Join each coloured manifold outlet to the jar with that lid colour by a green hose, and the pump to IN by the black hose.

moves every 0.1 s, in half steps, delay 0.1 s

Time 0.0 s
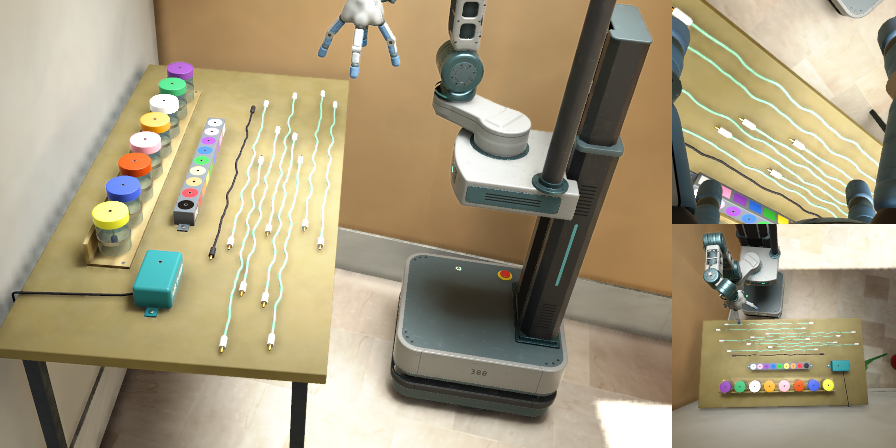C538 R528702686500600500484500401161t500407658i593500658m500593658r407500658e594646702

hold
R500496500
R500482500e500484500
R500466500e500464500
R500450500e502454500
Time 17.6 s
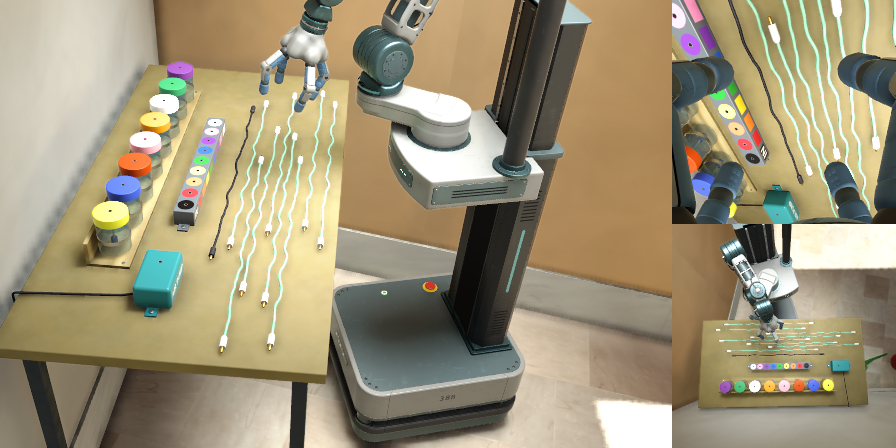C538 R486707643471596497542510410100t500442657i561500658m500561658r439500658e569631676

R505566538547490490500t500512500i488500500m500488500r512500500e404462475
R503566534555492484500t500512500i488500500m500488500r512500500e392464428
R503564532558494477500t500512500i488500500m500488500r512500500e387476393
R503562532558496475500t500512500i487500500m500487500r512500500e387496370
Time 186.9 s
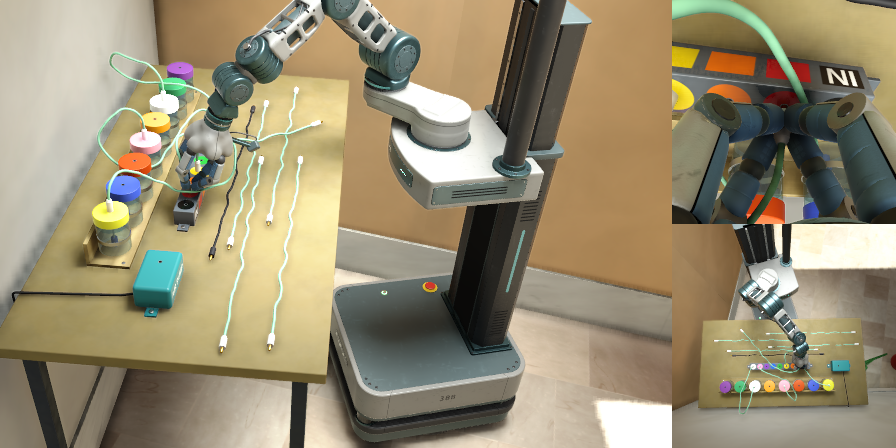C538 R434744600464593496442474423008t500489656i511500656m500516658r481500658e507644637

R506520498t500513492i480500487m500473484r528500484
R506524498t500511493i481500488m500475485r527500485
R506528498t500512492i481500487m500474484r528500484
R506532498i480500486m500473483r529500483
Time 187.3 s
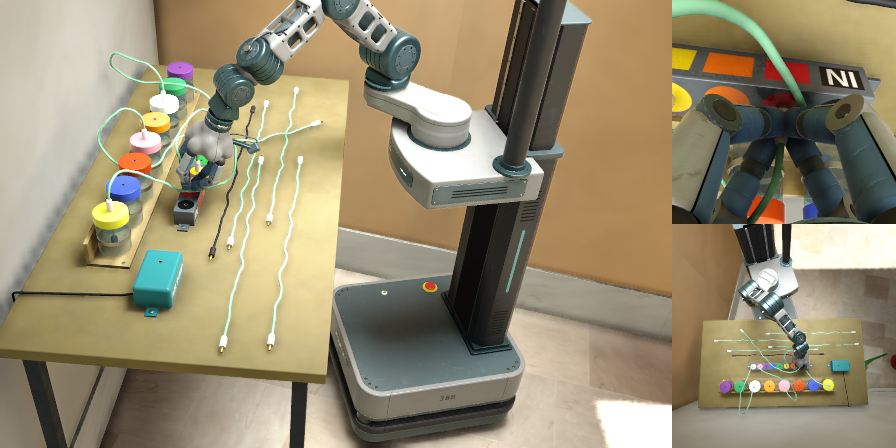C538 R434744600463593496442473423005t500491655i509500655m500514658r482500658e507644637

R504532498t500514492i478500485m500471482r531500482
R504532500t500516490i475500483m500468479r534500479
R504532500t500517489i474500481m500467477r535500477
hold
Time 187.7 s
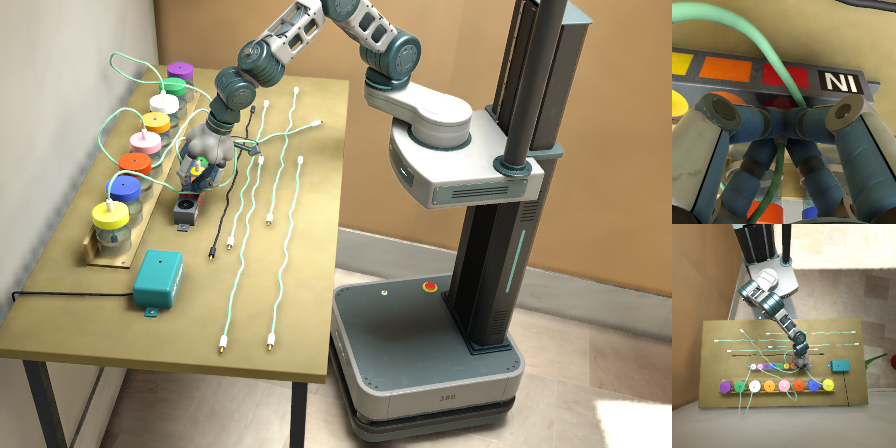C538 R434746600462592496442472423004t500491655i508500655m500514657r482500658e507645636

Ri474500481m500466477r536500477
R504530502t500518489i473500480m500466476r537500476
Rt500518488i472500479m500465475r537500475
R504524502
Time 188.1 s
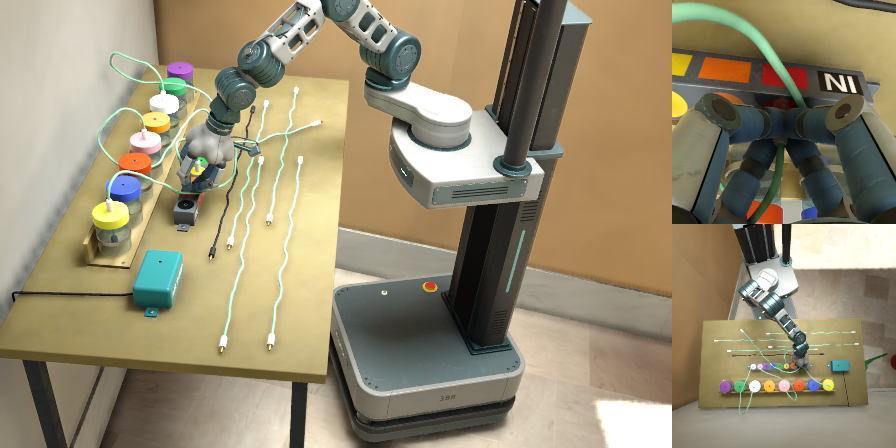C538 R434746599462592495442472423004t500491655i508500655m500513657r482500658e507645636

R504510502
R504500502
R504494502
R504492502
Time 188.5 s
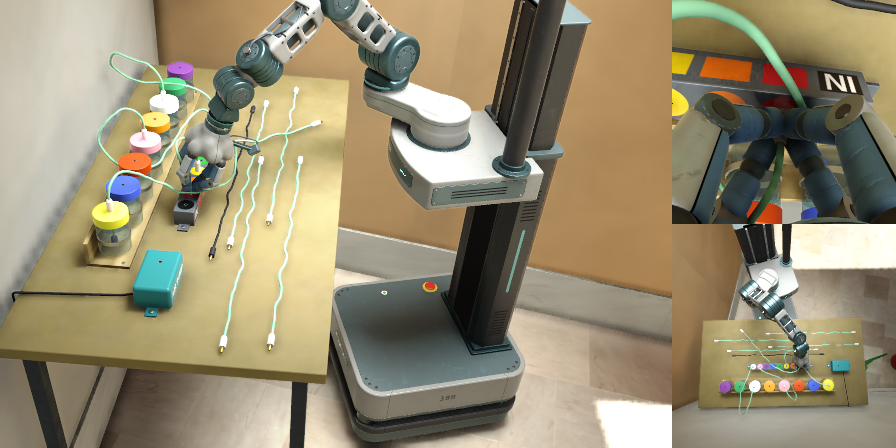C538 R435745600464593496442474423004t500491655i508500655m500514657r482500658e507644636

R502498500
R502502500m500466476
Rt500518489i473500480r537500476
Rr536500476
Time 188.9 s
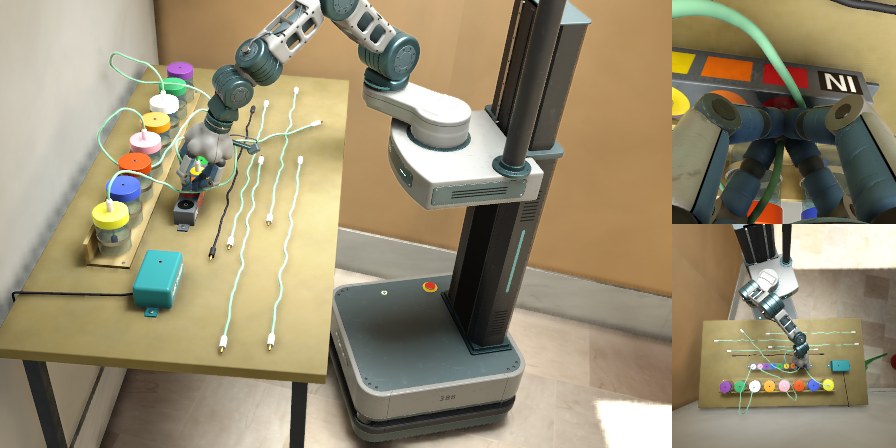C538 R435745600464593496442474423004t500491655i508500655m500513657r482500658e507644636

hold
Rt500517489i474500481m500467477r535500476
Ri475500482m500468478r535500477
R500500500t500512492i481500486m500474483r529500482
R498498500t500498498i498500496m500492493r512500492
R510488501t500487502i513500502m500508499r497500498
R526476504t500486503i516500503m500511500r494500499
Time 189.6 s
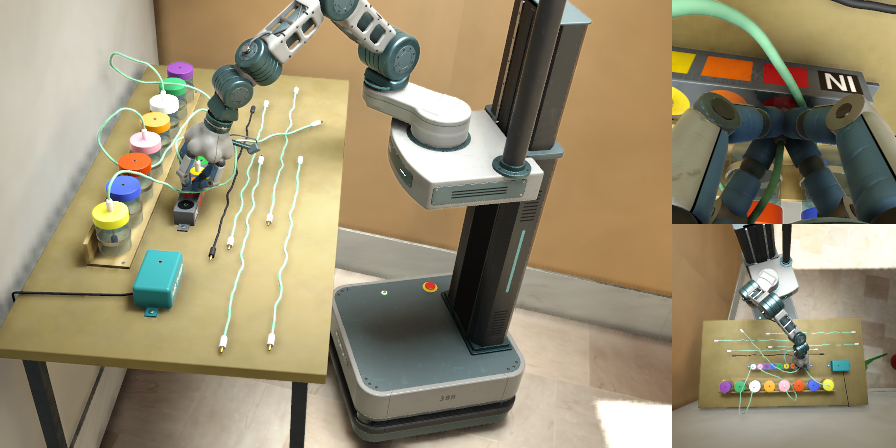C538 R435745600464593496442474423006t500490654i509500654m500514657r481500658e507644636

R557460512502498506500m500512501r493500500
R578450522505494514500m500506502r494500501
R594454543508490521500m500502501r497500501e598450550
R596466567510488525500r500500501e601458560
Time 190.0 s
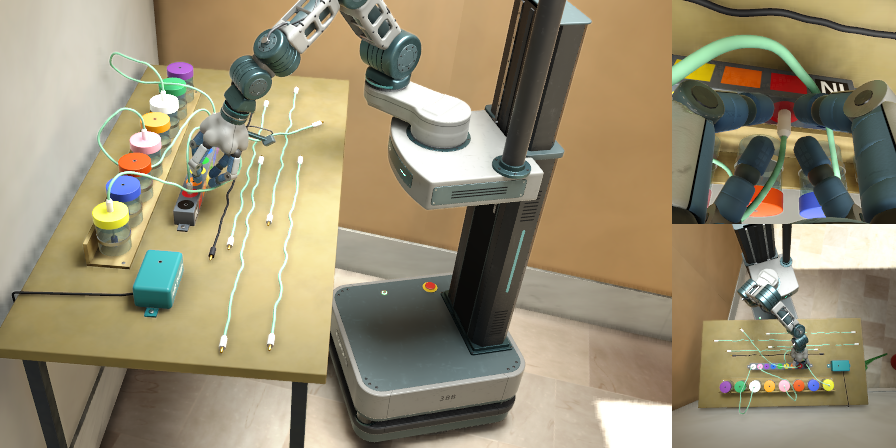C538 R445738602460592497444473421030t500476657i524500657m500525657r475500657e517637641

R585478590516486523500m500499500r501500500
R572486605521486516500
R565494617528486502500t500497501
R573496635535488487500t500492502i509500504
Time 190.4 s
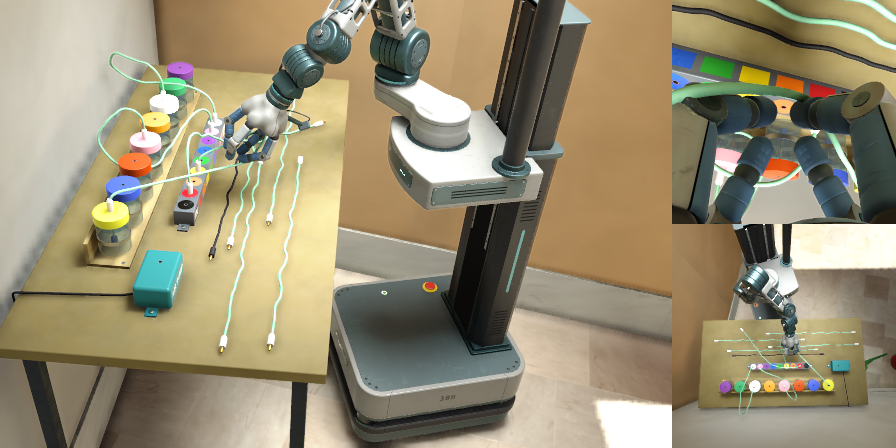C538 R459731616444583498459470414024t500482656i517500654m500525658r475500658e535629653

R584498652542492471500t500486504i517500508
R512494501498502500500t500485505i520500510m500497500r503500500 B500500500
Rt500483505i523500511
Rt500482505i526500511
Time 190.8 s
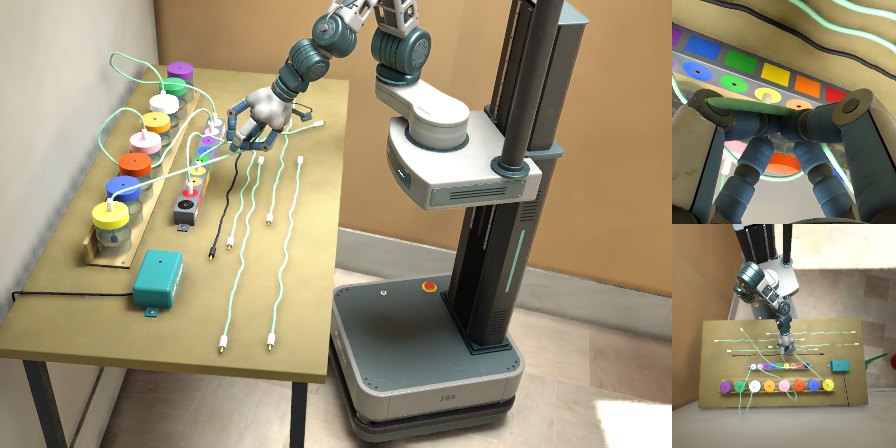C538 R459730620442581496467472410018t500487655i509500651m500524658r475500658e537628657

Rt500480505i528500512
Rt500479505i531500512
R520502519t500478505i533500512
R517502517t500477505i535500512
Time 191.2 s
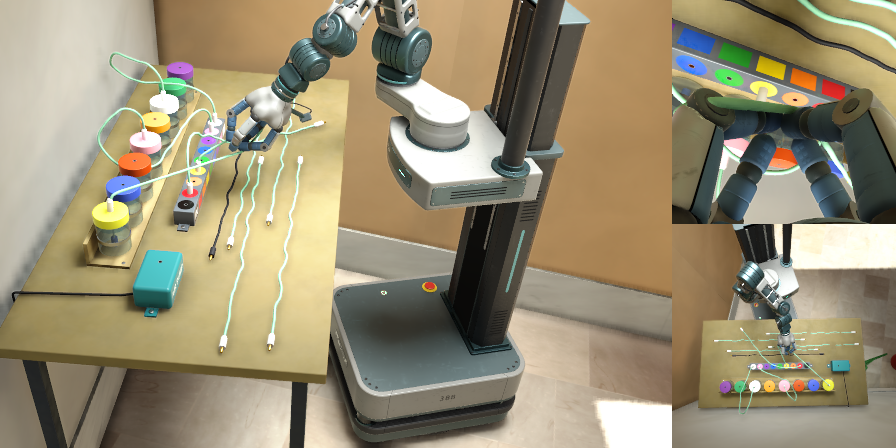C538 R459729620441581495467470410017t500486656i510500652m500522658r478500658e537628657

R515502517t500476504i538500512
R515502517t500476504i540500512
R513502517t500476504i542500511
R513502517t500476504i543500511
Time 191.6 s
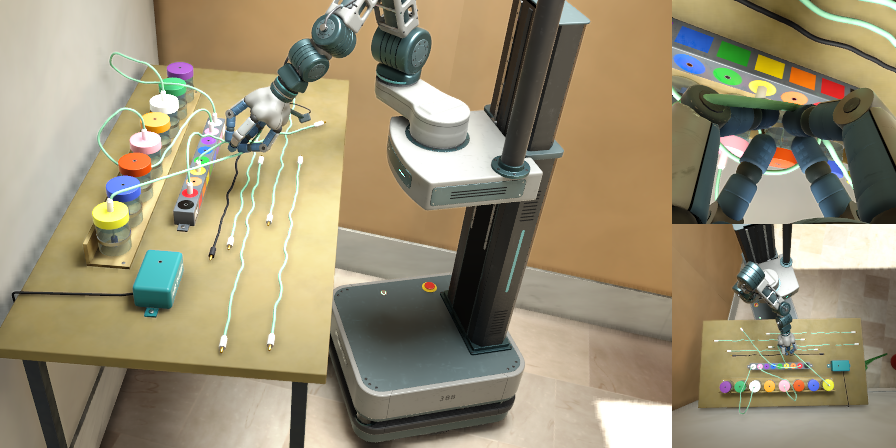C538 R459729619441581495467471410022t500481657i512500654m500522658r478500658e537628656

R513504515i545500510
R513504515t500477503i545500510
R513502515t500477503i546500509
R511502513i547500509
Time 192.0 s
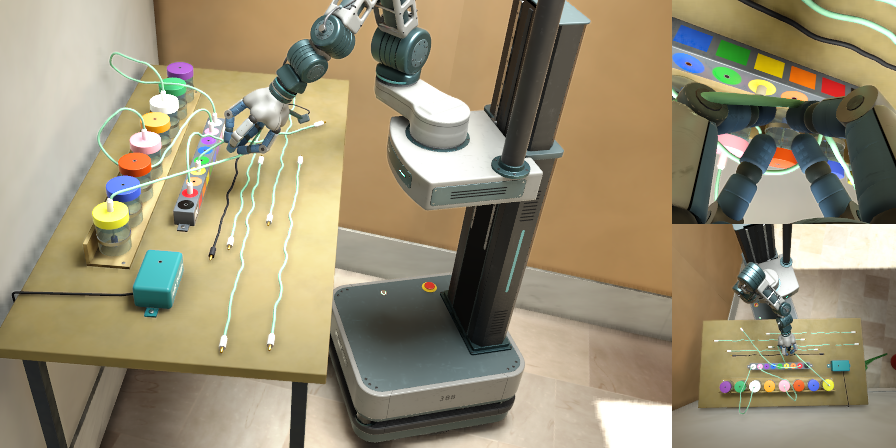C538 R458729619441581495467471410025t500478657i516500655m500522658r478500658e536628656

R503502508i547500509
R490500499i547500508
R481494491
R475486488t500486502i533500507
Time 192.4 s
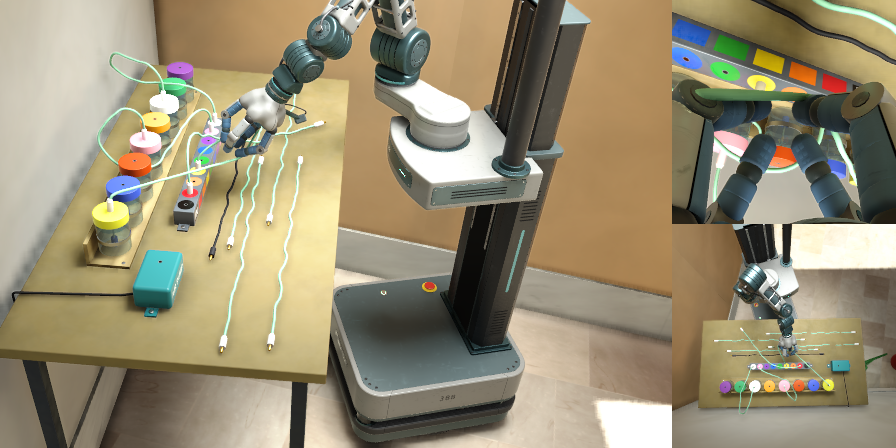C538 R455729618441581497466472410030t500473659i524500658m500522658r478500658e535629654

R475478488t500506497i497500499m500492496r508500496
R475472488t500519493i475500490m500481491r519500491
R477464488t500527487i461500478m500471482r529500482
R481458487t500522488i465500477m500473481r527500481
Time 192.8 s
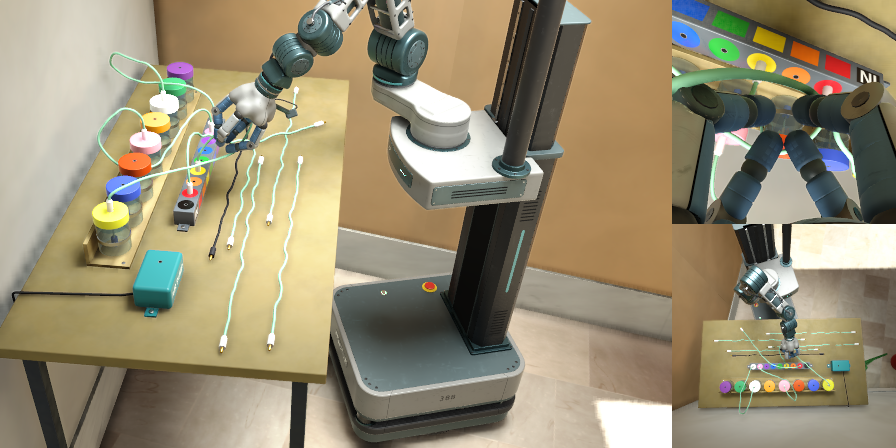C538 R450724615443582498465473410009t500483654i515500655m500510652r489500652e532629653

R485458493t500491505i511500505m500512505r488500505
R490460495m500513506r487500506
R494474496
R498490498r494500503
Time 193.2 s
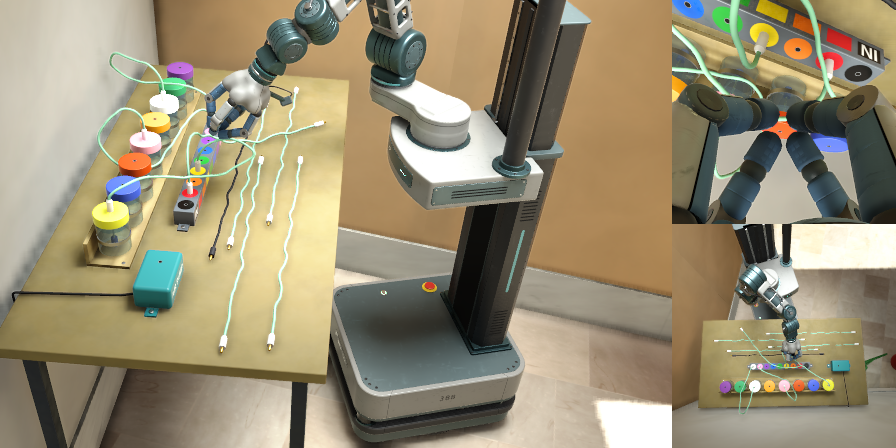C538 R448716614443582498465474410019t500480656i518500656m500518656r482500656e533628654

Rm500502501
hold
hold
hold
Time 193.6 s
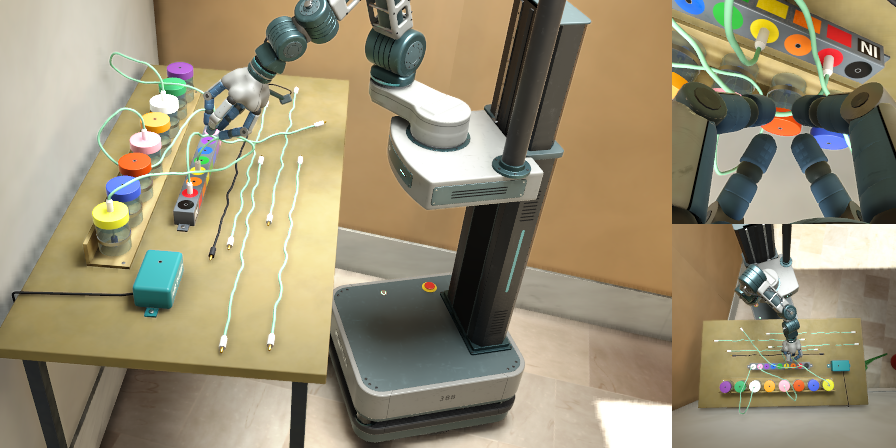C538 R448715614443582498465474410024t500478657i521500657m500522657r478500658e533627654

R525496516502500502500t500497500i503500500m500503500r497500500
R553496536502498506500
R575500564507496508500
R583510586513496507500
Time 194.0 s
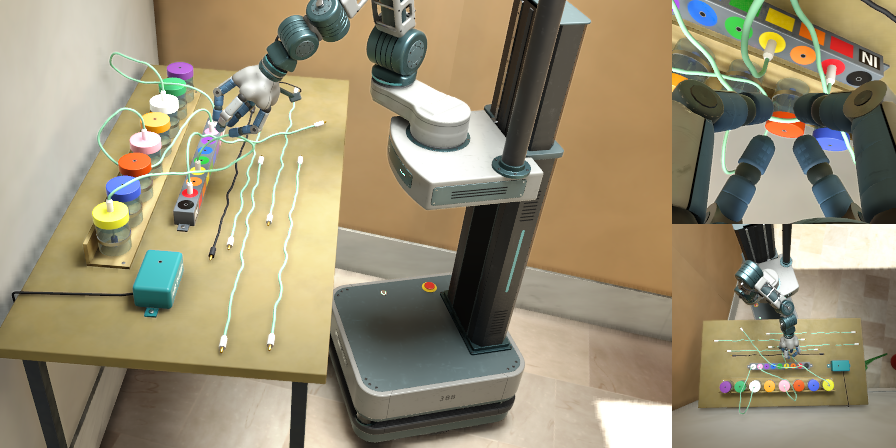C538 R455715618441580499467474409029t500476657i524500657m500524658r476500658e537626658

R578522600518494499500
R569528609521494488500
R559532612526496472500
R553534610531496459500
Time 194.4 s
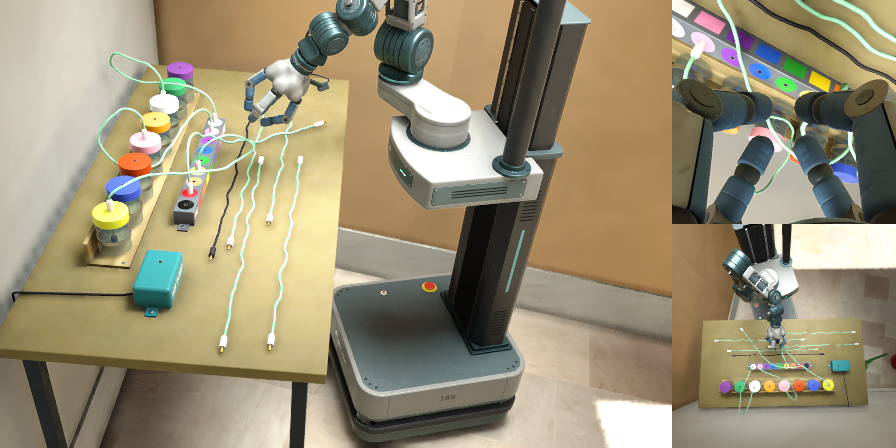C538 R471719639443582507470487405030t500475657i524500657m500524658r475500658e549623670

R544530601532498447500
R537526589529500441500
R530522580527500438500
R526520574525502436500
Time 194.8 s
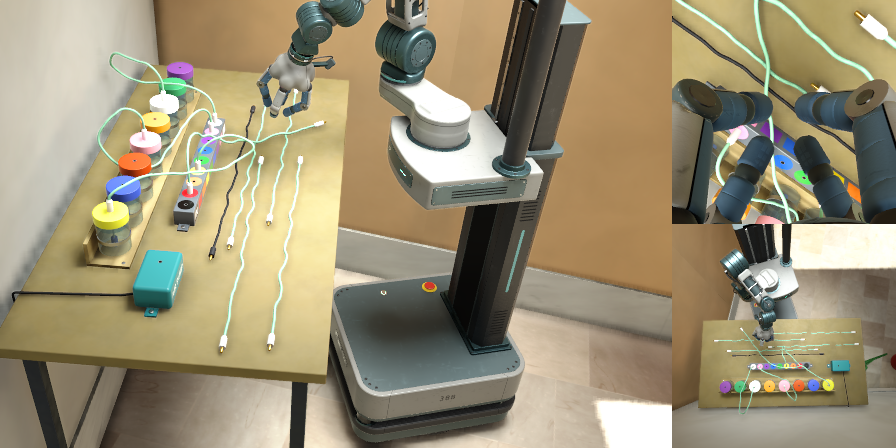C538 R481725660475594524473517405030t500475657i524500657m500524658r475500658e549623672

R523520568523504436500
R523522566523504436500e396536458
R523526566523504436500
R525530566523504436500
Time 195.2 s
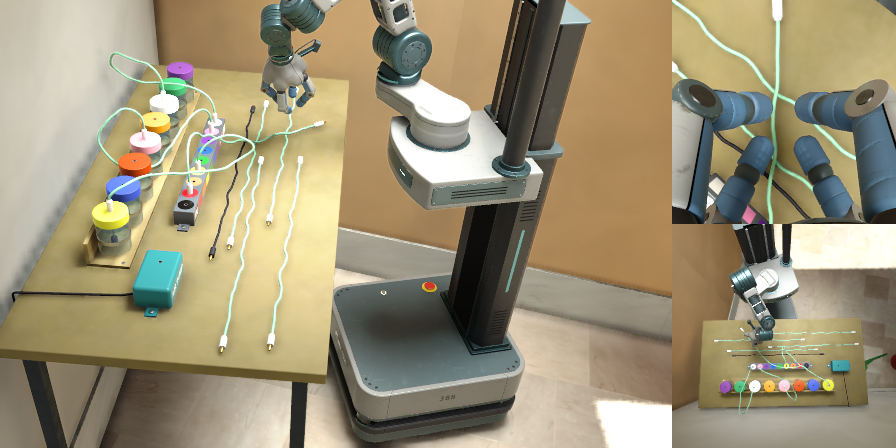C538 R487730675519590539485542410030t500475657i524500657m500525658r475500658e532627665

R527536562521506436500
R529542560519506438500
R528546552516506449500
R525546538513502463500
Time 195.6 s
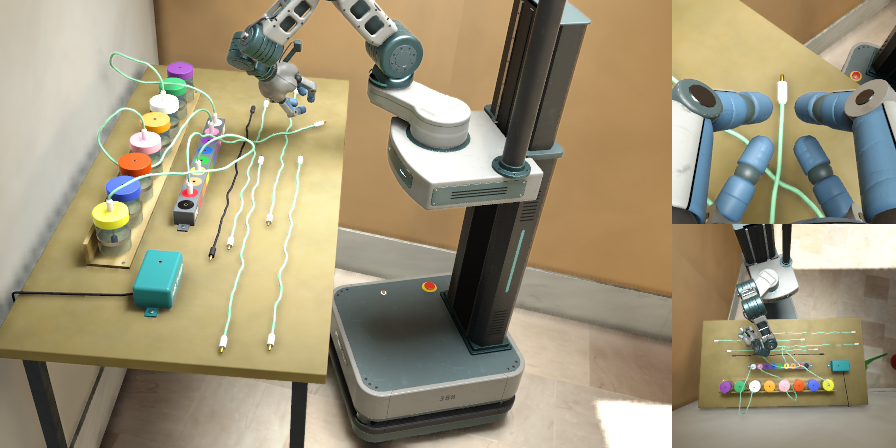C538 R494736688556568547503555417030t500475657i524500657m500525658r475500658e505641656

R516530519508500479500
R506512506
hold
hold
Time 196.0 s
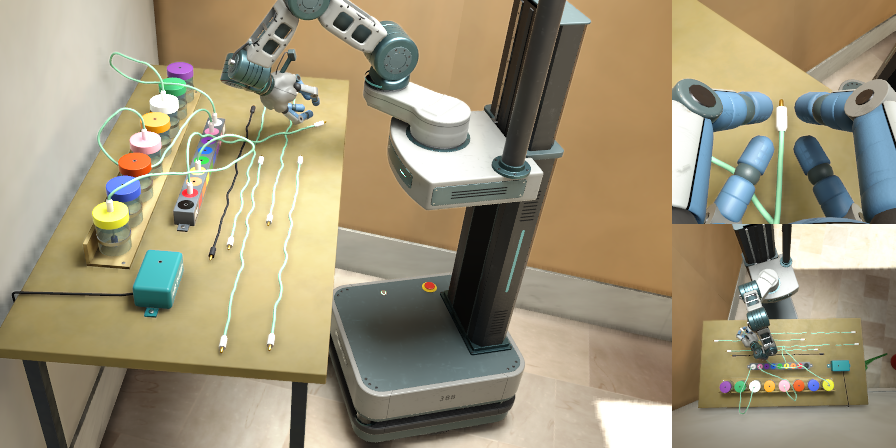C538 R497741692565558550510558419030t500475657i524500657m500525658r475500658e493651654

R488510495498498502500
R479516490496498504500
R483514491496498504500
hold
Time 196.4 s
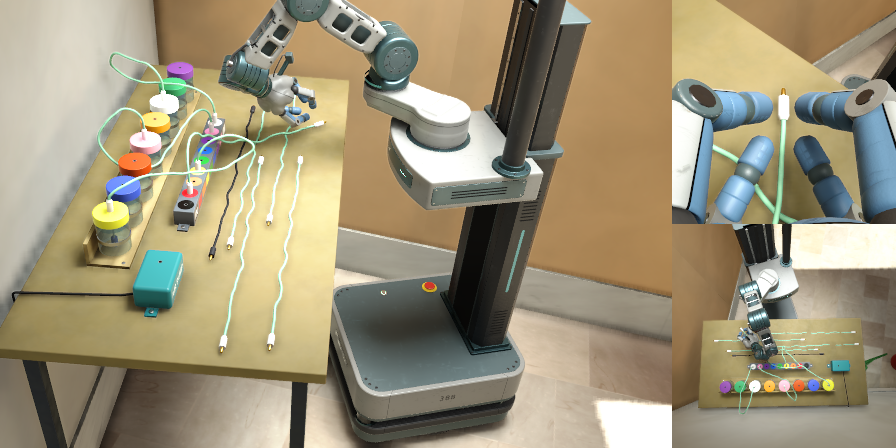C538 R495743690563559550510557419030t500475657i524500657m500525658r475500658e493652653

R500500500
hold
hold
R517510513
R534524527
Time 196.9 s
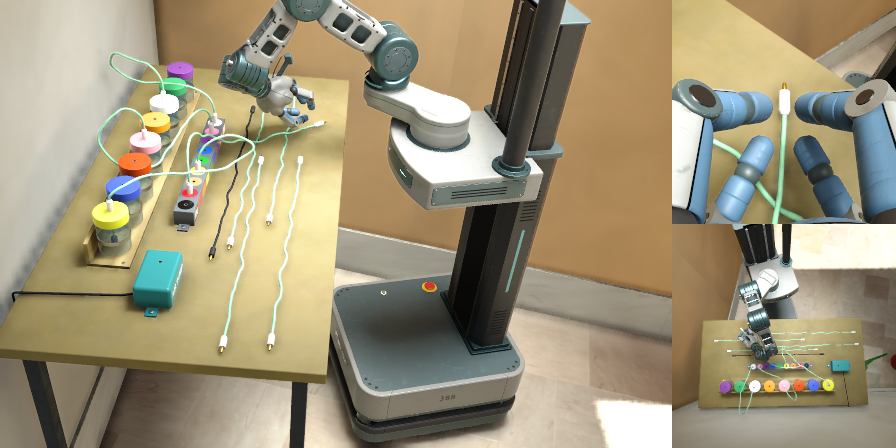C538 R494744690563560549510557418030t500475657i524500657m500525658r475500658e493652653

R545536537e515506533
R543540537e513512533
R532538526498500500500e506516526
R519534515
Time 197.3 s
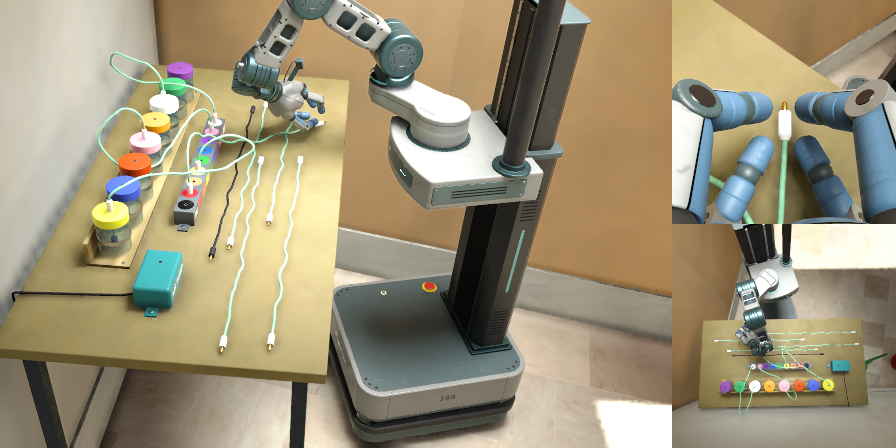C538 R502750697563560550510557419030t500475657i524500657m500525658r475500658e495653659

R508526505
R502518502
hold
Rm500503501
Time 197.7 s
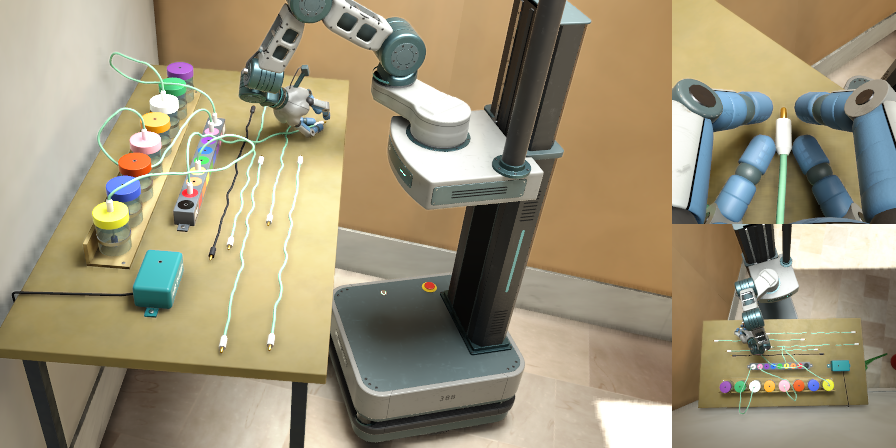C538 R505756698563560549510557418028t500475657i524500657m500522656r478500656e495656660

Rm500504502r496500502
Rm500505502r495500502
Rm500506502r494500502
R500508500t500511501i489500501m500493502r507500502
R500510500t500502499i496500499m500499500r501500500
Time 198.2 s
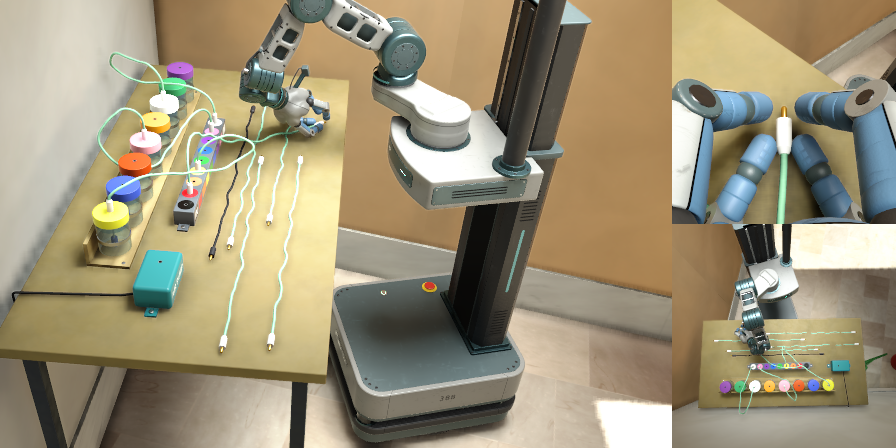C538 R505756698563560549510557418026t500476657i524500657m500521656r479500656e495656660

R500510500t500502498i494500497m500496498r504500498
Rt500500497i496500495m500496496r504500496
R500506500
R500500500r504500498
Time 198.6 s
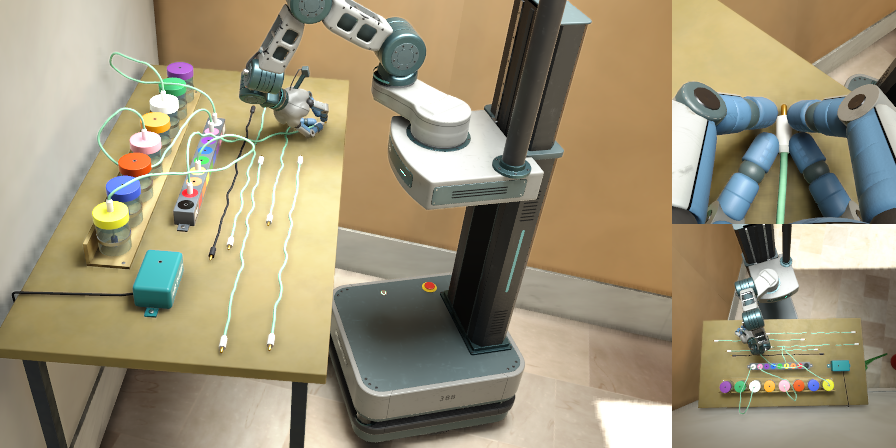C538 R505756698563560549510557418019t500481655i516500654m500518655r482500655e495656660

R498488500t500501500i499500500m500495499r505500499
R498474500
R498454498m500494498r506500498
R493436492t500501500i499500500
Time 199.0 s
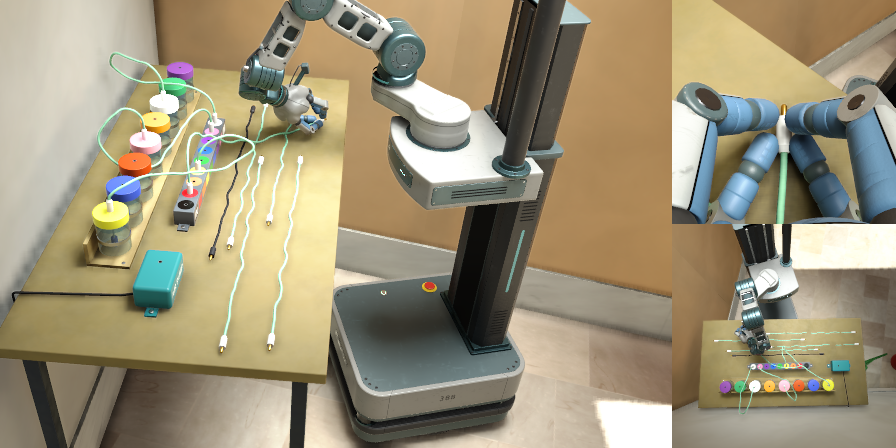C538 R505753698563560549510556418018t500482655i514500653m500519656r481500656e496654660

R491442491m500494497r507500497
R493468492t500501500i499500500
hold
hold
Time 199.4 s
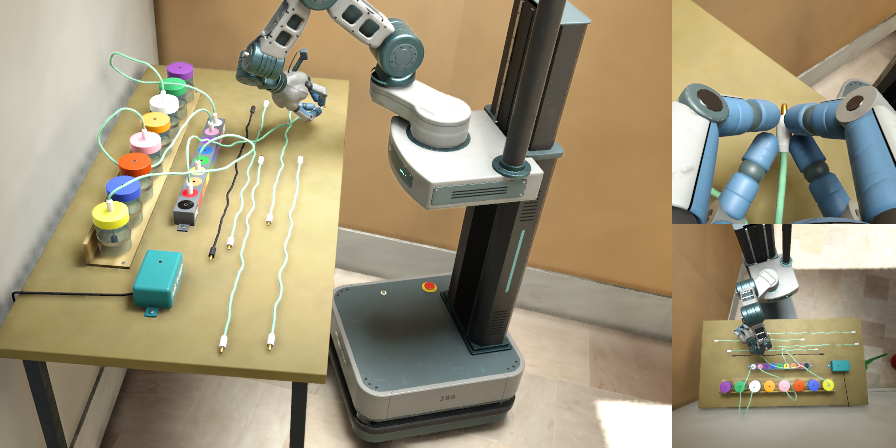C538 R503743697563561549510556418017t500483655i514500653m500518656r481500656e499648660

hold
hold
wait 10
R500496500
R494480494
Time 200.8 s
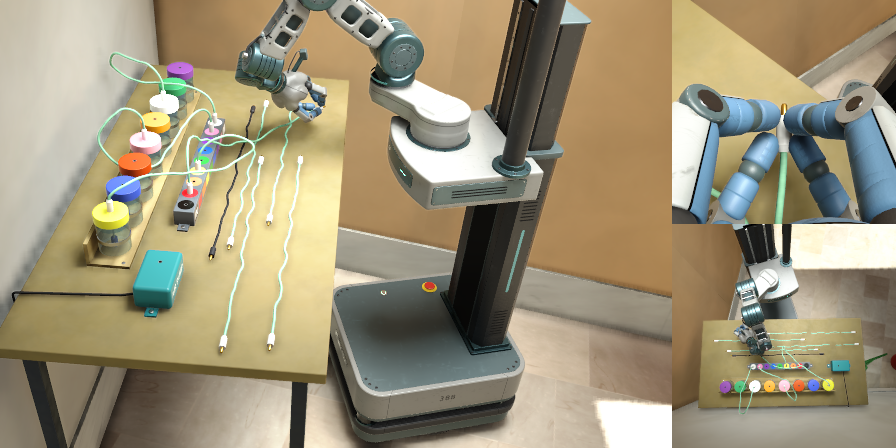C538 R503744697563560549510556418017t500483655i513500653m500518656r481500656e499648659

R487460485498498504500
R469440466496498520500
R454428447491500539500
R442428432486500553500
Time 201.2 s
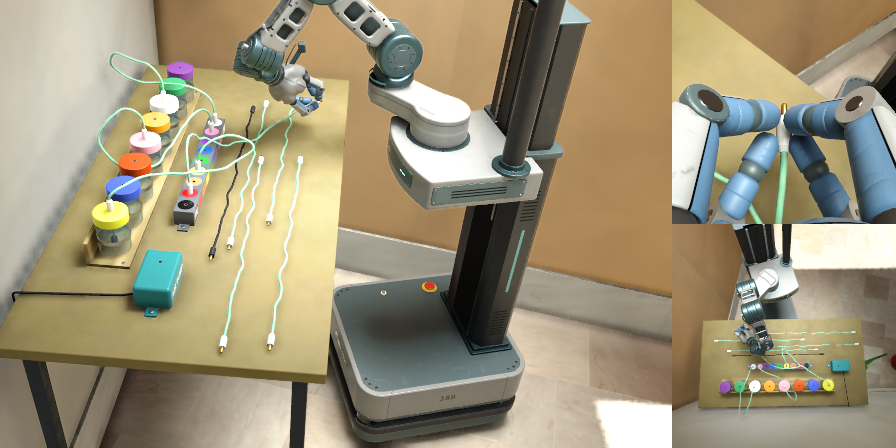C538 R500736694559565549507556417017t500483655i513500653m500518656r481500656e503642658

R438436423485500559500e612442525
R438446421483502562500
R440452421481502562500
R440458421479504562500
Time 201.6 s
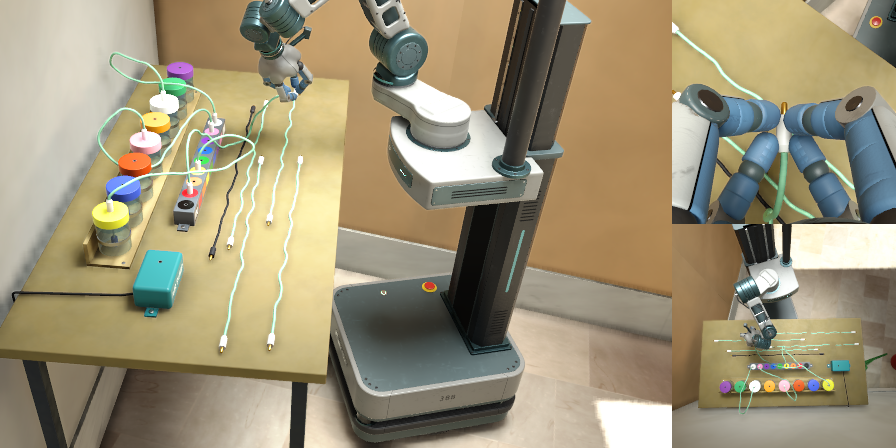C538 R486723678527587541486546412016t500483655i513500653m500518656r481500656e525630662

R441462418479504562500
R439462417477506562500
R437464411475508562500
R430466405473508558500
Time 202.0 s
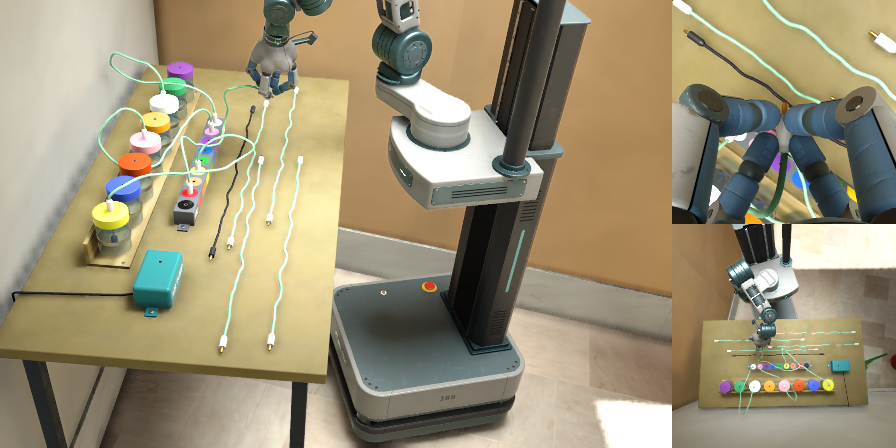C538 R473715661487595528468523408017t500483655i513500653m500518656r481500656e540625667

R426470402470508555500
R418474400470508551500
R414480402471510542500
R408486405473510534500
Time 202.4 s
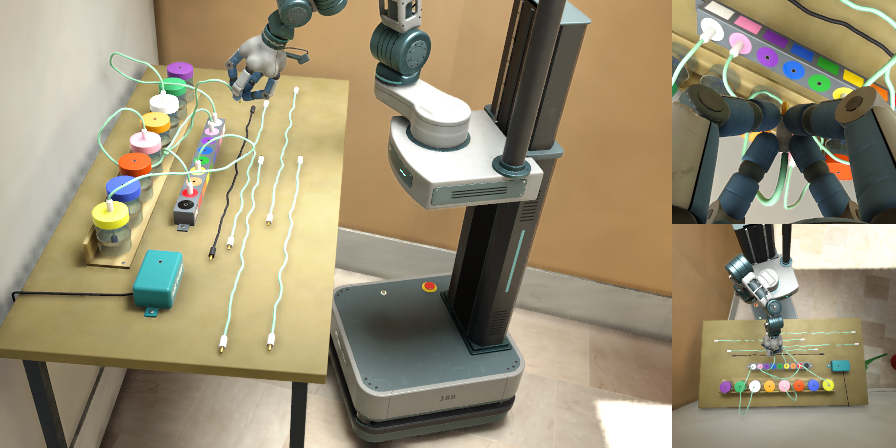C538 R457708641452587513459490409017t500483655i513500653m500518656r482500656e543624667

R403494409474510528500
R397506416477510520500
R394518422479510514500
R388530429483508507500e415542437
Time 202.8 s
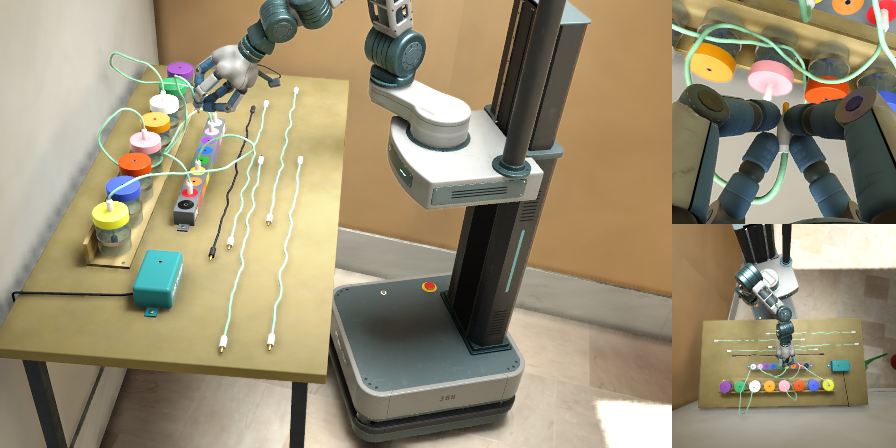C538 R437706622436577502456466417017t500483655i513500653m500519656r482500656e531627656

R389542437484508503500e411552439
R398554452488506501500e411558445
R413564461490504499500
R442562476
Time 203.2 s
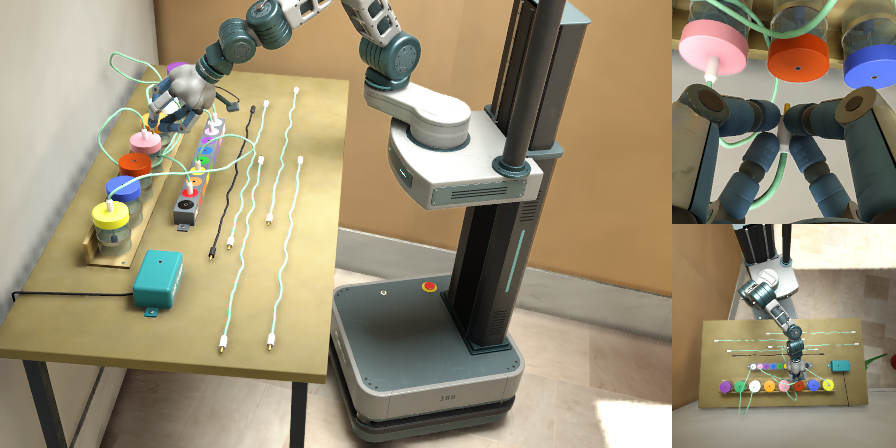C538 R414713609434575497452456424017t500483655i513500653m500519656r482500656e513636644

R467552491498502500500
R488532499
Rt500501500i499500500m500493497
hold
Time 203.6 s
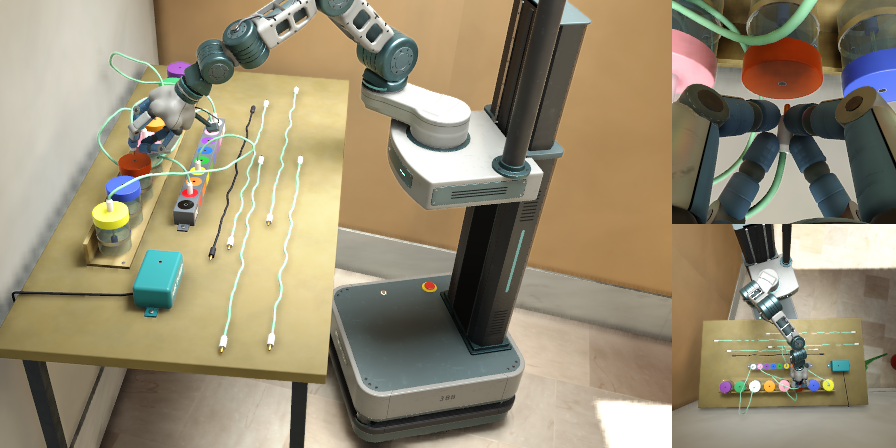C538 R406723605435576496451454426017t500483655i513500653m500519656r482500656e505643639

Rm500492497r507500497
Ri499500500
hold
Rt500501500
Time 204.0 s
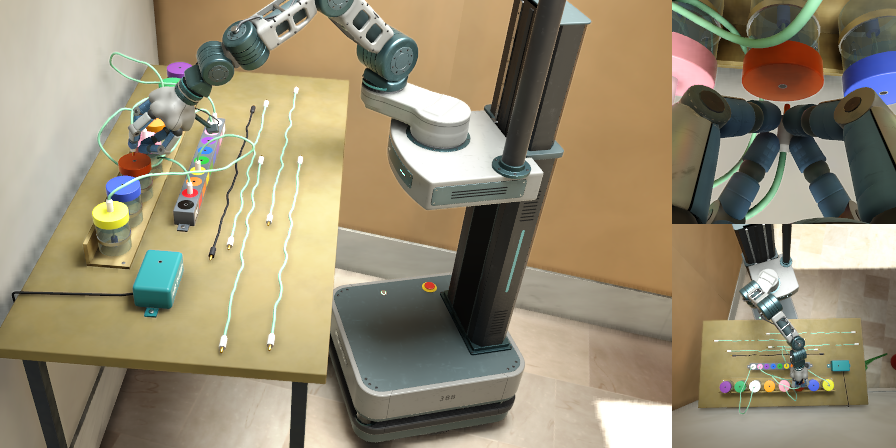C538 R406724606435576497451454426016t500484655i512500653m500519656r482500656e505643639

R500502502r507500497
hold
Ri499500500m500491497
hold
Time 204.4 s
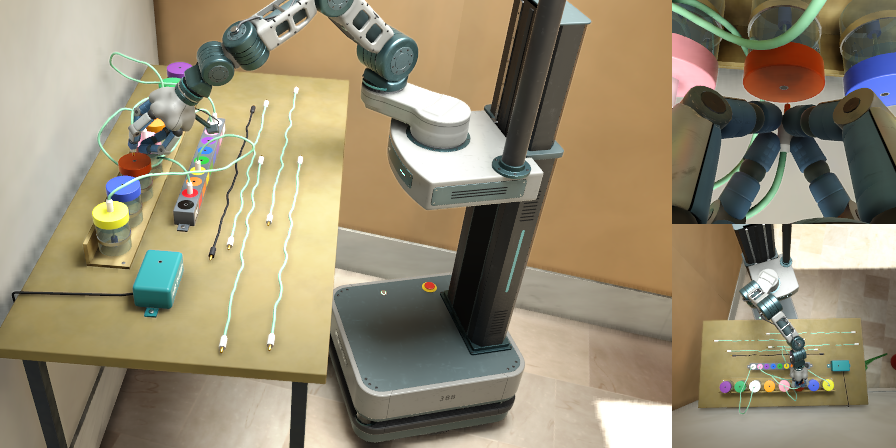C538 R406724606435576497451454426016t500485655i512500653m500519657r483500656e505643639

Rm500490496
Rt500501500r506500498
hold
R498502500502500500500i499500500r506500498
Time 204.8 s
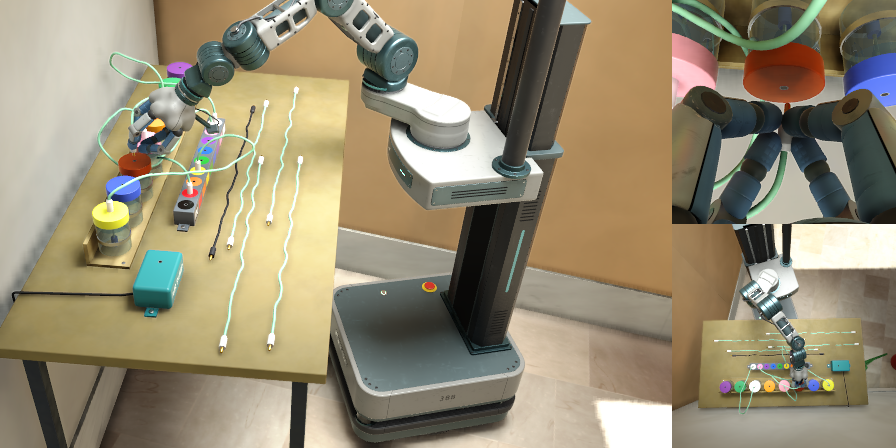C538 R406724606435576497451454426016t500485655i511500653m500520657r484500655e505643639

R498508502508500501500m500489496
R498512502510500501500t500501500m500488495r507500497
R500514502
R498512502i499500500
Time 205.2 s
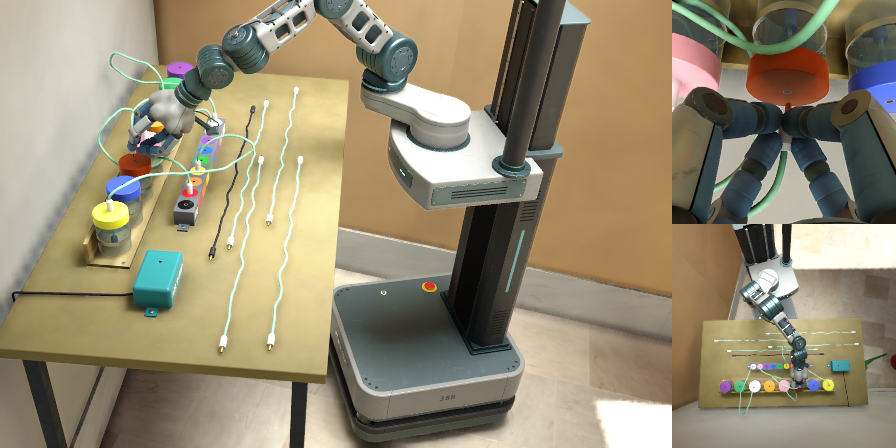C538 R406725606435576500451458424016t500486655i511500654m500520658r485500656e504644637

R500512500
R500512498i498500499
R500512500r507500497
R500508500t500501499
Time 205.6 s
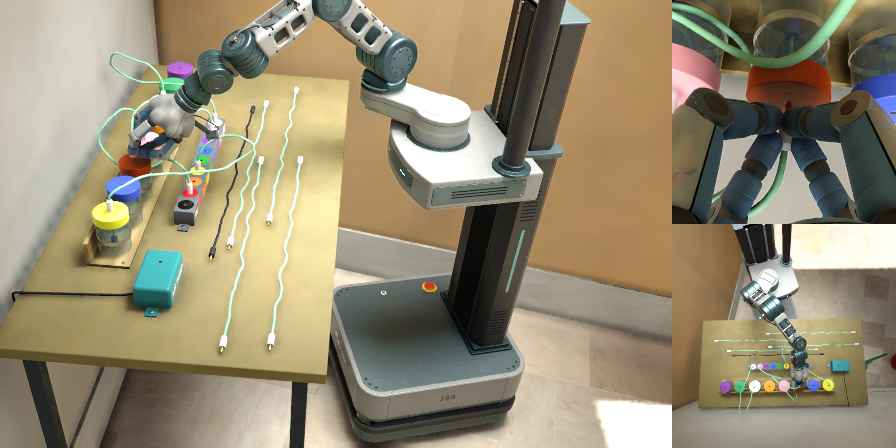C538 R406728606434575500451458423015t500486655i510500654m500520658r485500656e503645636

hold
R500506500
Rt500501500i499500500
hold
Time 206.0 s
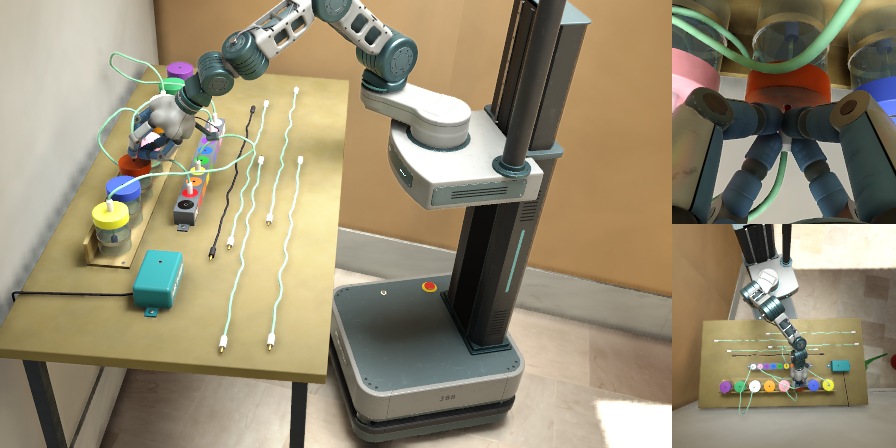C538 R406728606434575500451458424015t500486654i510500653m500520658r485500656e503645636

hold
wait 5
R500508500
R500512498t500504498i494500497m500482492r512500495
R500518498t500507496i490500494m500478489r516500491
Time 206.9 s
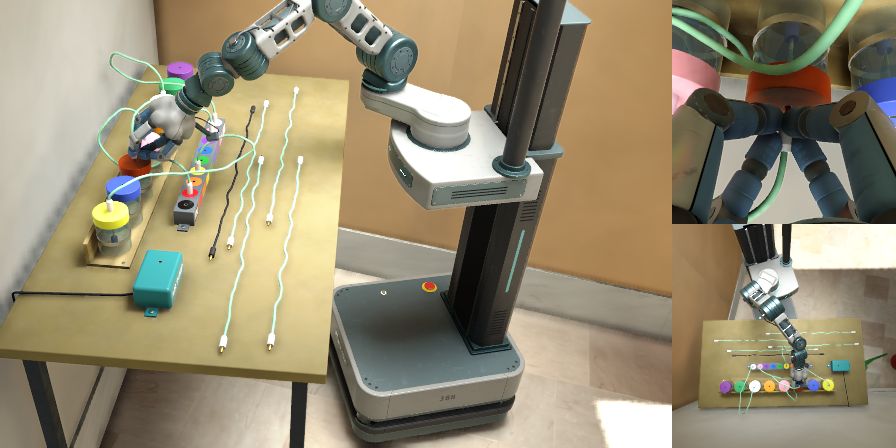C538 R406729606434575500451457424015t500486655i510500654m500520658r485500656e503645636

R500520500i490500494r516500491
R500516500t500506497m500478489
R500516500502500498500
R500514500m500478488r515500492
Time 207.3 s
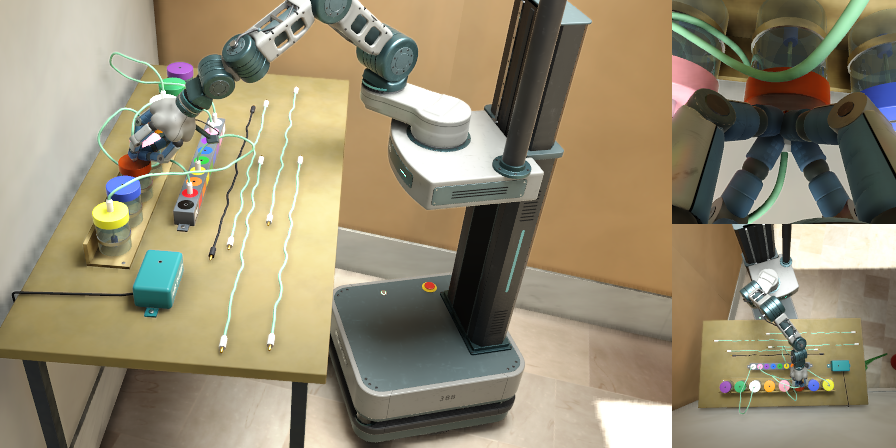C538 R406730606433575500452457424013t500488654i507500652m500520658r487500655e503646636

hold
hold
hold
hold
R498506500t500505498i493500496m500479489r514500493
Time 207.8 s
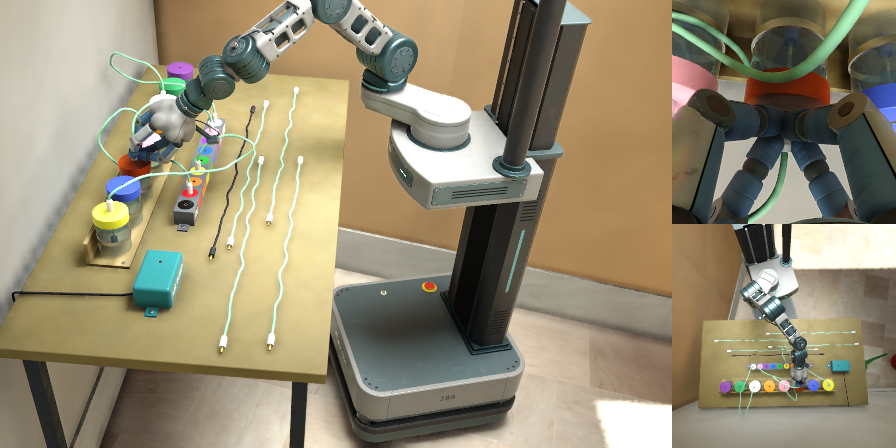C538 R406730606433574500452457424013t500488654i507500652m500520658r487500655e503646635

R496500498500500494500t500499500i501500500m500487494r506500497
R492494499497500486500t500491502i512500503m500499498r494500501
R490490499496500478500t500488503i516500505m500505500r489500503
R488488499494500474500i514500504m500505499r489500502
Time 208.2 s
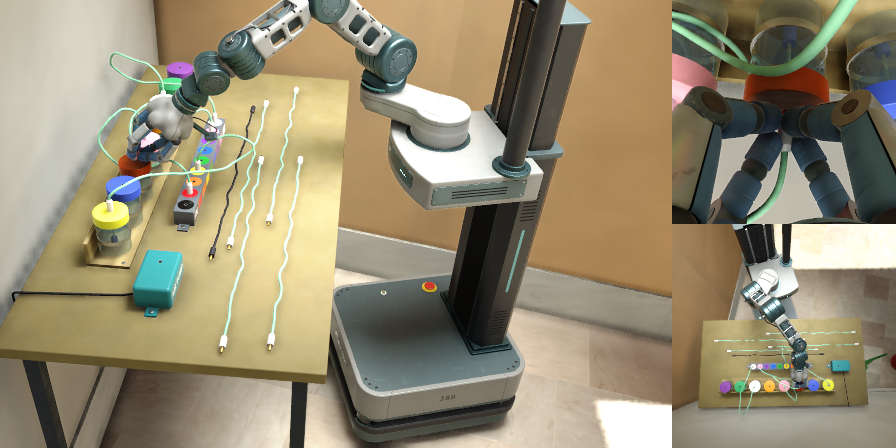C538 R405729606438579500449460424020t500483655i514500654m500521658r484500655e502646636

R488486499494500474500r490500502
R492492501497500482500r493500502
Rm500500501r496500501
Rm500499500
